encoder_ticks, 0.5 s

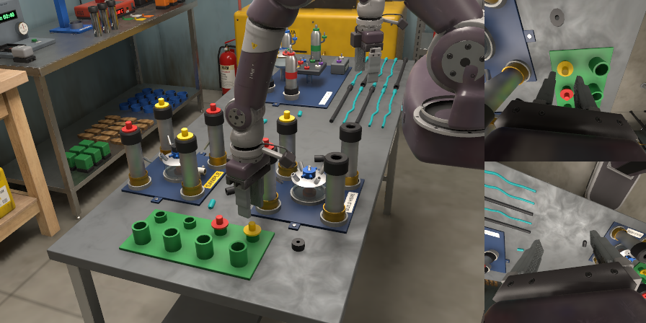R joints 39 9 40 111 0 19 -69, 286 -375 231, 0 0 -100, -49 87 0, 92. L joints -4 40 45 79 -1 17 -9, 436 162 97, 0 1 -100, 24 97 1, 37. Torso joints 862. Base. Camera 99 947 681, 36 -80 -48, -92 -38 -6
2496,2151,2507,3313,2045,2267,1266,92,2000,2499,2555,2943,2037,2242,1950,37,862,0,0,2048

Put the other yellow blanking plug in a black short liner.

2496,2151,2507,3313,2045,2267,1266,92,1999,2580,2558,2888,2033,2213,1955,37,862,0,0,2048
